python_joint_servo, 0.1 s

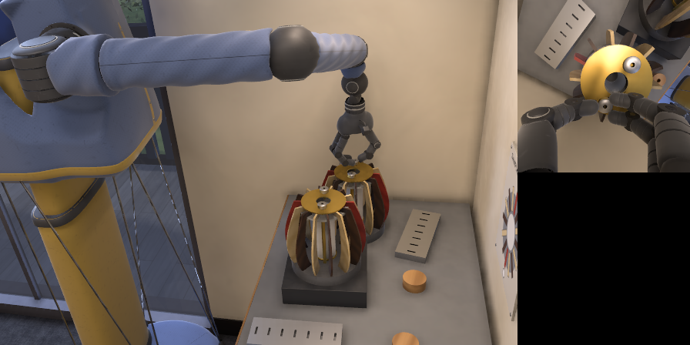R joints 92 3 -109 82 -72 4 -31, 770 162 227, 0 0 -100, -94 -35 0, 14, tips 0 -19 159, 15 17 160, -15 17 160. Torso joints 902. Base. Camera 779 -1312 1071, -19 84 -51, 98 16 -10
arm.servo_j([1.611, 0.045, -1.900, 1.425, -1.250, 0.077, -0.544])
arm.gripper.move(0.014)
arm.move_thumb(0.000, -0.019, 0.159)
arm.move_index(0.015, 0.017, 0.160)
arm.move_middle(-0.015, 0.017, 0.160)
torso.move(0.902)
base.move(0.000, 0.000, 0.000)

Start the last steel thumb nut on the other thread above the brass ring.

arm.servo_j([1.574, 0.055, -1.849, 1.411, -1.295, 0.038, -0.142])
arm.gripper.move(0.000)
arm.move_thumb(0.000, -0.015, 0.157)
arm.move_index(0.015, 0.012, 0.157)
arm.move_middle(-0.015, 0.012, 0.157)
torso.move(0.904)
